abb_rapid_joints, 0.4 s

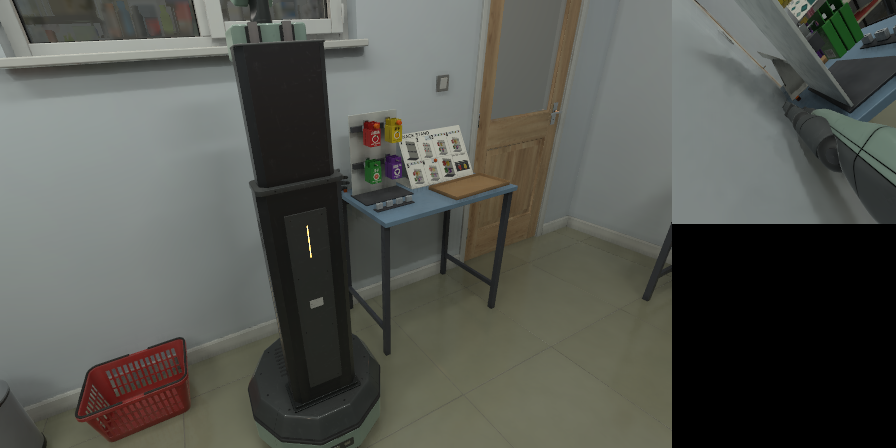R joints 23 3 90 -63 -40 157, 611 -351 79, 91 -36 -21, -39 -91 -16, 34, tips 68 124 89, 34 172 116, 6 184 122, -22 173 118. Torso joints 642. Base. Camera -1048 239 622, 85 -32 -43, -39 -92 -8
MoveAbsJ [22.7,2.6,89.7,-62.6,-40.3,157.3], vmax, fine, tool0;
g_MoveTo 34.4;
Set_thumb [68.5,124.2,89.1];
Set_index [34.3,172.0,115.9];
Set_middle [5.7,183.5,121.9];
Set_ring [-22.2,172.7,117.6];
Set_torso [642.4];
Set_base [0.0,0.0,0.0];

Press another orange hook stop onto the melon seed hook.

MoveAbsJ [22.8,2.5,91.1,-60.4,-40.8,155.7], vmax, fine, tool0;
Set_thumb [68.1,124.4,89.1];
Set_index [34.4,172.1,115.8];
Set_ring [-27.5,173.3,116.2];
